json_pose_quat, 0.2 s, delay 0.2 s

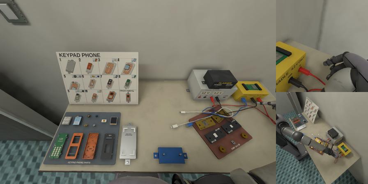R 437 -689 83, 62 0 -79, 0 -100 0, 60, tips 12 -10 103, 12 89 104, 5 37 63, -9 33 55. Base. Camera 125 -3 586, 61 0 -79, 0 -100 0
{"arm": {"position": [0.437, -0.689, 0.083], "rotation": [0.001, 0.946, 0.001, 0.325], "gripper": 0.060, "thumb": [0.012, -0.010, 0.103], "index": [0.012, 0.089, 0.104], "middle": [0.005, 0.037, 0.063], "ring": [-0.009, 0.033, 0.055]}, "base": [0.000, 0.000, 0.000]}

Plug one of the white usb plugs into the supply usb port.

{"arm": {"position": [0.438, -0.688, 0.083], "thumb": [0.012, -0.010, 0.104], "middle": [0.005, 0.037, 0.062]}, "base": [-0.033, -0.038, 0.002]}
